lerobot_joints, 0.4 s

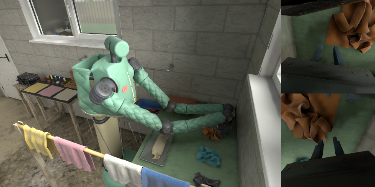R joints 50 -15 -32 47 15 -96 -77, 920 186 861, 0 0 -100, 94 34 0, 30. L joints 38 7 -4 69 8 -106 -93, 929 299 856, 0 0 -100, -100 7 0, 32. Torso joints 818. Base. Camera 765 -1029 1974, -37 77 -53, 92 40 -6
{"right_j1.pos": 49.8, "right_j2.pos": -14.9, "right_j3.pos": -32.0, "right_j4.pos": 47.2, "right_j5.pos": 15.0, "right_j6.pos": -96.0, "right_j7.pos": -76.5, "right_grip.pos": 27, "left_j1.pos": 37.7, "left_j2.pos": 6.5, "left_j3.pos": -3.7, "left_j4.pos": 69.5, "left_j5.pos": 7.5, "left_j6.pos": -106.1, "left_j7.pos": -92.8, "left_grip.pos": 29, "t1.pos": 817.7, "forward.pos": 0.0, "left.pos": 0.0, "turn_left.pos": 0.0}

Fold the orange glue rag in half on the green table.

{"right_j1.pos": 50.4, "right_j2.pos": -15.5, "right_j3.pos": -32.4, "right_j4.pos": 42.6, "right_j5.pos": 15.2, "right_j6.pos": -92.5, "right_j7.pos": -78.7, "right_grip.pos": 27, "left_j1.pos": 37.2, "left_j2.pos": 6.5, "left_j3.pos": -3.9, "left_j4.pos": 67.9, "left_j5.pos": 7.6, "left_j6.pos": -104.0, "left_j7.pos": -92.8, "left_grip.pos": 29, "t1.pos": 817.7, "forward.pos": -0.1, "left.pos": 0.0, "turn_left.pos": 0.0}
